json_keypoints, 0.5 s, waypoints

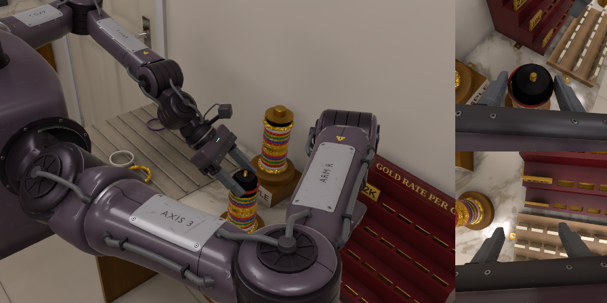R 474 -345 168, 19 20 -96, 21 -97 -16, 78. L 463 -145 159, 36 -68 -64, -88 -47 0, 65. Base. Camera -62 -659 797, 54 59 -61, 76 -65 5
{"right": {"points": [450.8, -368.6, 283.1, 463.9, -297.7, 175.4, 484.3, -392.4, 160.1]}, "left": {"points": [420.5, -63.4, 236.3, 425.7, -164.5, 159.1, 501.2, -124.8, 159.3]}, "base": [0.0, 0.0, 0.000]}

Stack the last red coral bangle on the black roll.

{"right": {"points": [450.6, -368.5, 283.2, 463.7, -297.6, 175.5, 484.0, -392.3, 160.3]}, "left": {"points": [419.9, -62.5, 229.2, 416.8, -168.1, 152.0, 509.1, -119.5, 152.3]}, "base": [0.1, 0.0, 0.000]}
